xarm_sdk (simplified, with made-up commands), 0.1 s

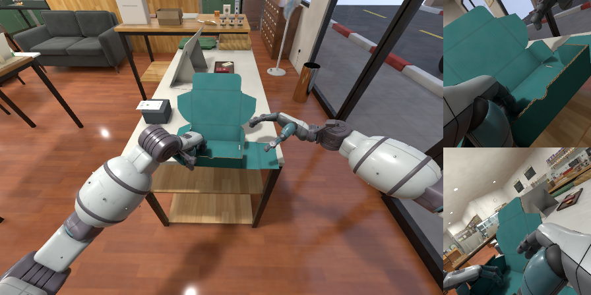R 711 -150 920, -26 91 -33, 94 32 14, 110, tips 21 -7 153, 30 123 155, 5 123 155. L 683 102 817, 11 -4 -99, -92 37 -11, 77, tips 22 -10 154, 30 -106 154, 6 -109 154. Base. Head 0 47. Camera 219 0 1373, 68 0 -73, 0 -100 0
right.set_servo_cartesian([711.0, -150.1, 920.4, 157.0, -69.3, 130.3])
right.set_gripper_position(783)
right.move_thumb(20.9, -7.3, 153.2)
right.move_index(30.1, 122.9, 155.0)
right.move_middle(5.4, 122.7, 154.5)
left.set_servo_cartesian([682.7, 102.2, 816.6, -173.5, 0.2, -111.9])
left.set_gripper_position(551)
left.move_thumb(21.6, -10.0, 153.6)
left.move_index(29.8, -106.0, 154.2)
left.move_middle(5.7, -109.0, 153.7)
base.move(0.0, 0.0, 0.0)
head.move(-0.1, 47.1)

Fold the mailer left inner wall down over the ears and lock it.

right.set_servo_cartesian([714.0, -147.1, 918.5, 157.1, -69.7, 130.1])
right.set_gripper_position(780)
right.move_thumb(21.0, -7.2, 153.3)
right.move_index(30.0, 122.8, 155.0)
right.move_middle(5.5, 122.9, 154.5)
left.set_servo_cartesian([681.5, 102.8, 805.3, -175.8, 0.0, -112.1])
left.set_gripper_position(525)
left.move_thumb(21.6, -11.0, 153.5)
left.move_index(29.9, -102.8, 154.4)
left.move_middle(5.8, -106.7, 154.5)
base.move(-0.2, 0.0, 0.0)
head.move(-0.2, 47.1)
